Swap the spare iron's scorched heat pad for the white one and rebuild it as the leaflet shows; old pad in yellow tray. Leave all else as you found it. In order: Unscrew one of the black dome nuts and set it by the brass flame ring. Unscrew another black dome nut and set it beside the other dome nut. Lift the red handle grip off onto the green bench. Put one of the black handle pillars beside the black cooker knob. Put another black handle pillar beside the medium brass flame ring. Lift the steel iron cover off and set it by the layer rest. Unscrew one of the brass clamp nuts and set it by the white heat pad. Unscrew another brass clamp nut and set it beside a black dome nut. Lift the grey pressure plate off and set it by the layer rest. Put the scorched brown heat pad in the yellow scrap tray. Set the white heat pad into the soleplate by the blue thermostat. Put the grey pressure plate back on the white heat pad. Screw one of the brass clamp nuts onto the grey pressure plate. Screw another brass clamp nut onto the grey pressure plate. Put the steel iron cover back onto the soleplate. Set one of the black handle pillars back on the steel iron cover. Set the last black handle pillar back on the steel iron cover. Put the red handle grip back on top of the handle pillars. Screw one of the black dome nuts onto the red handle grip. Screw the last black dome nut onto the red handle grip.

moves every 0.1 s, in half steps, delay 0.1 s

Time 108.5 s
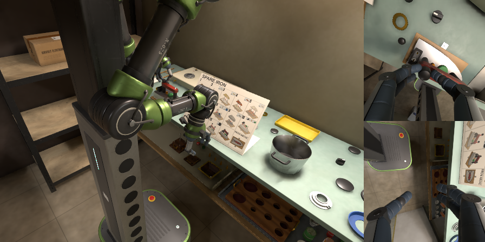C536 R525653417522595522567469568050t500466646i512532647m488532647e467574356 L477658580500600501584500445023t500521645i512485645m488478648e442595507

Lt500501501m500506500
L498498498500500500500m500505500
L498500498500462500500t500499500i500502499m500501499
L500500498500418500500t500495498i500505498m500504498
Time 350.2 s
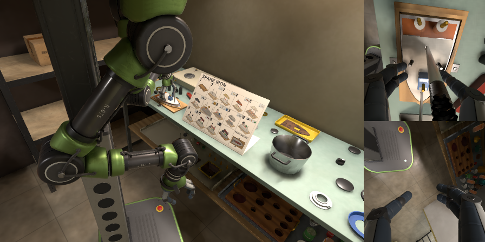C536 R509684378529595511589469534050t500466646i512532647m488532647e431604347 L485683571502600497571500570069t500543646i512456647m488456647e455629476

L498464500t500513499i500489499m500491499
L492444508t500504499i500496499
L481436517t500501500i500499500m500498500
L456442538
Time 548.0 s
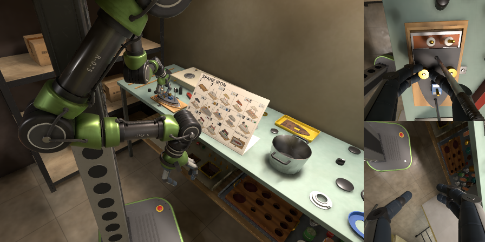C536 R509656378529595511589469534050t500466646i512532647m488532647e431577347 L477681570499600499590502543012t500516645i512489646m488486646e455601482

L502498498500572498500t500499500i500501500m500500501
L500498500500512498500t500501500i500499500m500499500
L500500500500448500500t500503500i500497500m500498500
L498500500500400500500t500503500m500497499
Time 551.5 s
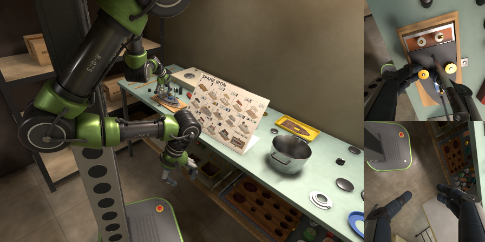C536 R509656378529595511589469534050t500466646i512532647m488532647e431577347 L477681570499600498581502558018t500519645i512487647m488481647e455601478

L500500498502388500500t500502500m500499500
L500500504504408500500t500496500m500506500
L502500504504442500500
L502500504t500501500
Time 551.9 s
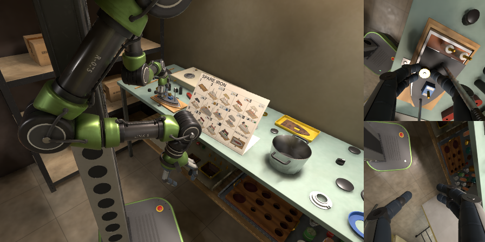C536 R509656378529595511589469534050t500466646i512532647m488532647e431577347 L477681570500600499537501593016t500518645i512485647m488484647e454601473

L500498502502494500500m500506499
L500500500500514500500t500497499i500503499m500503499
L500500500500546500500t500491497i500506498m500507497
L502500500500576500500t500486496i500509497m500509496
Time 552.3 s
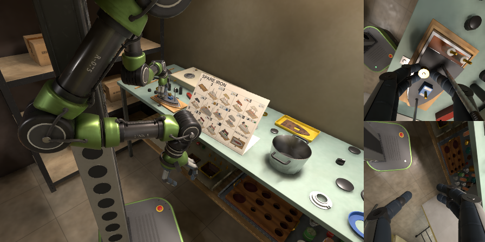C536 R509656378529595511589469534050t500466646i512532647m488532647e431577347 L477681570500600499543501590014t500517645i512485646m488486647e454601473

L502498500500600500500t500490497i500507498m500507497
L502498500502616498500t500492497i500505498
L502498500502626498500t500493498m500506498
L500498498502630498500t500494498i500504498m500505498
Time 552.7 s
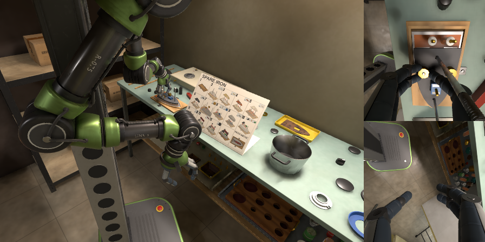C536 R509656378529595511589469534050t500466646i512532647m488532647e431577347 L478681570499600499584502555012t500516645i512487646m488487646e455601477

L500498498500602498500t500497499i500502499m500502499
L500498500t500501500i500500501m500499500
L500498500498490500500t500502500i500498500m500498500
L500498502500430502500t500503500i500497500m500497500
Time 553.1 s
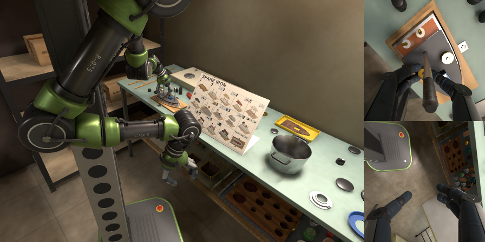C536 R509656378529595511589469534050t500466646i512532647m488532647e431577347 L478681570499600500600501507015t500517645i512485647m488485647e455601486

L500498500500390502500
L500498500502372500500
L500500500502376498500
L500500500502388500500i500499500m500498500
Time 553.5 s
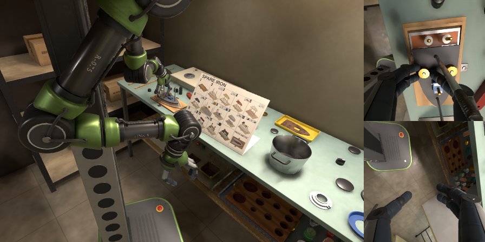C536 R509656378529595511589469534050t500466646i512532647m488532647e431577347 L477681570499600498572502569019t500519645i512483646m488483646e455601476

L500498502502402500500t500497500i500503500m500504500
L502498502502434500500i500504500
Lt500501500
Li500501501m500501500
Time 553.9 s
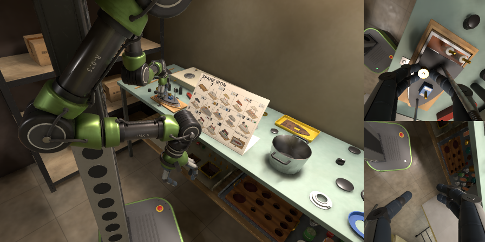C536 R509656378529595511589469534050t500466646i512532647m488532647e431577347 L477680570500600499535501594017t500518645i512484647m488484647e454601473

L500500498500504500500t500497499i500502499m500504498
L500500498500534500500t500491498i500506498m500508497
L500500498500568500500t500488496i500508496m500510496
L502500500500596500500
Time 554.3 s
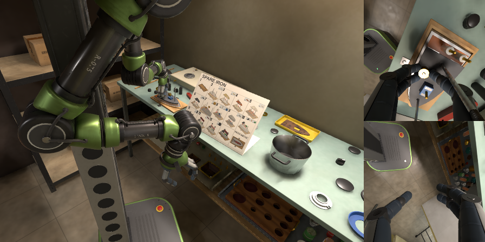C536 R509656378529595511589469534050t500466646i512532647m488532647e431577347 L477681570499600499550502587014t500517645i512486646m488486646e455601474

L502500498500614498500t500489496i500507497m500509497
L502498498500624498500
L502498498500630498500i500507498
L502498498500612498500t500494498i500504499m500504499
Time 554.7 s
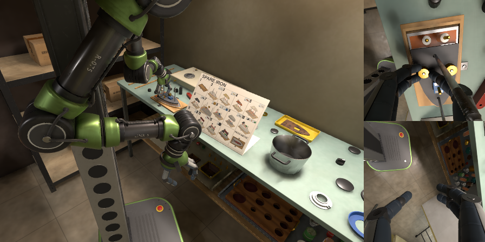C536 R509656378529595511589469534050t500466646i512532647m488532647e431577347 L478681570499600499594502533012t500516644i512486646m488487646e455601482

L502498500500572498500t500500499i500501500m500499500
L500498500500512498500t500502500i500499500m500498500
L500498502500446500500t500503500i500499500m500498500
L498500502500400502500
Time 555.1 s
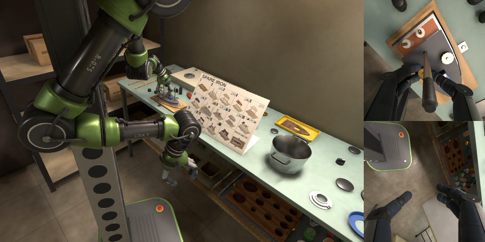C536 R509656378529595511589469534050t500466646i512532647m488532647e431577347 L478681570499600499599501515016t500518644i512485646m488484646e455601485

L500500500500376502500
L500498500502374500500
L500498500502382500500
L500498502504394500500t500501501m500501500
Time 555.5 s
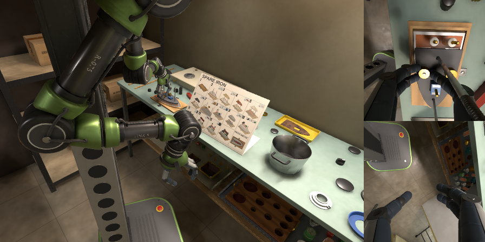C536 R509656378529595511589469534050t500466646i512532647m488532647e431577347 L477681570499600498564502577018t500519644i512484646m488484646e455601475

L502498502504424500500t500498501i500504500m500505500
L502498502504458498500t500502501
Li500501501m500501500
L502500500500498500500t500498499i500502499m500504498
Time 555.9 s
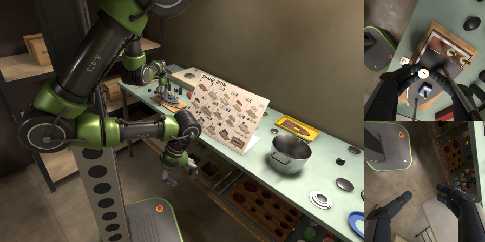C536 R509656378529595511589469534050t500466646i512532647m488532647e431577347 L477680570500600499535501594017t500519645i512486647m488484648e454601473

L502500500498526500500t500492497i500505498m500507497
L502500498498558500500t500488496i500508497m500510496
L502500500500588500500i500507497
L502500500500608500500t500490497i500508497m500509497
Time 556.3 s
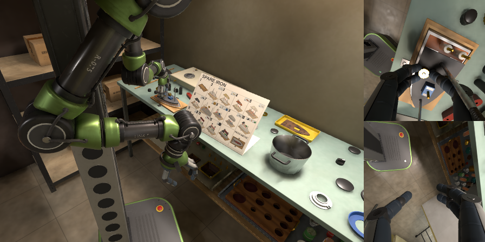C536 R509656378529595511589469534050t500466646i512532647m488532647e431577347 L477681570499600499558502581014t500517644i512487646m488486646e455601474

L502498498500622498500
L502498498500630498500
L502498498500622498500
L502498500500584498500
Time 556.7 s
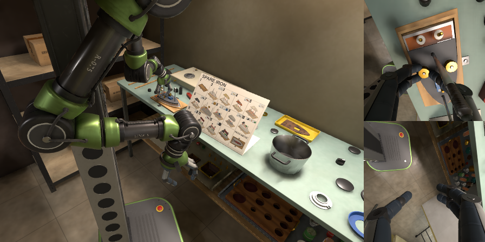C536 R509656378529595511589469534050t500466646i512532647m488532647e431577347 L478681570498600500598502521012t500516644i512486646m488488646e455601483

L500498500500542498500
L500498500
Li500509497m500506498
hold
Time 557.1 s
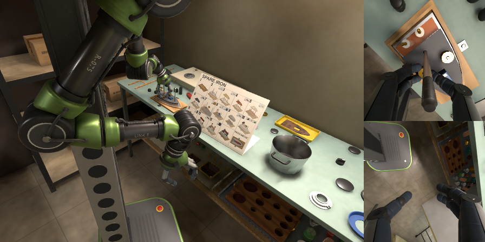C536 R509656378529595511589469534050t500466646i512532647m488532647e431577347 L478681570499600500600501503012t500516644i512486646m488488646e456600487

hold
L500498502t500494498i500507498m500504499
L500498502500494500500t500498499i500502499m500501499
L500498502500456500500t500501500i500499500m500499500
L500498502500414500500t500502500i500498500m500498500
